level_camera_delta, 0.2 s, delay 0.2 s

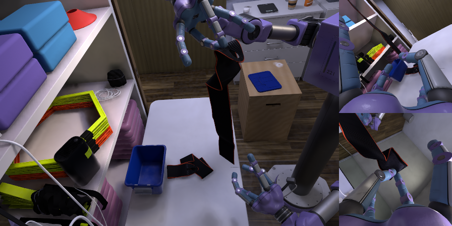R 93 314 574, 50 47 -73, 26 -88 -39, 0, tips 0 -11 181, 116 0 177, -1 8 183, -116 0 177. L 162 830 475, -56 -10 82, 83 0 56, 33, tips 0 27 179, 145 0 159, 0 -26 179, -145 0 159. Camera 1140, -10 69 71, 99 15 0

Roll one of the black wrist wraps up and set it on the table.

R500500500t500526483i500500500m501462474r500500500 L487495534494496495488t500494498i498500501m500510496r502500501
